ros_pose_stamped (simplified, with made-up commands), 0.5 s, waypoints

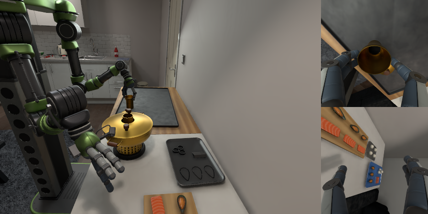R 554 -604 209, 67 -58 -46, 28 -38 88, 126, tips 0 -75 146, 12 74 147, -12 74 147. L 442 238 97, 0 0 -100, 81 -59 0, 68, tips 0 43 146, 12 -42 147, -12 -42 147. Camera 664 -884 547, 2 91 -42, 100 0 4
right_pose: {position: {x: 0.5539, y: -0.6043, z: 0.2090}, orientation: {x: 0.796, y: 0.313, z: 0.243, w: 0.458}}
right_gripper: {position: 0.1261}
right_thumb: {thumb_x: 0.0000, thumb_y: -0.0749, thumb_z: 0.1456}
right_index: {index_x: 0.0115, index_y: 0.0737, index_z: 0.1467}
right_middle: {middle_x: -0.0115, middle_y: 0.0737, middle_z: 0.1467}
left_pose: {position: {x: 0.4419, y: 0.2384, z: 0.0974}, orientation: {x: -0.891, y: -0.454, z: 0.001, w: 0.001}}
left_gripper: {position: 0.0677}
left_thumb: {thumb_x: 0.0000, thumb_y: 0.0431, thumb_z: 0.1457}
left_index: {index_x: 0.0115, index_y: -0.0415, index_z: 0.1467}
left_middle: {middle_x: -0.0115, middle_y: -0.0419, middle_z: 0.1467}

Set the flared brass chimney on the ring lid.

right_pose: {position: {x: 0.5539, y: -0.6044, z: 0.2089}, orientation: {x: 0.796, y: 0.313, z: 0.243, w: 0.458}}
right_index: {index_x: 0.0115, index_y: 0.0736, index_z: 0.1468}
right_middle: {middle_x: -0.0115, middle_y: 0.0736, middle_z: 0.1468}
left_pose: {position: {x: 0.4468, y: 0.2303, z: 0.1314}, orientation: {x: -0.895, y: -0.446, z: 0.002, w: 0.002}}
left_gripper: {position: 0.0507}
left_thumb: {thumb_x: 0.0000, thumb_y: 0.0245, thumb_z: 0.1425}
left_index: {index_x: 0.0115, index_y: -0.0265, index_z: 0.1447}
left_middle: {middle_x: -0.0115, middle_y: -0.0258, middle_z: 0.1447}
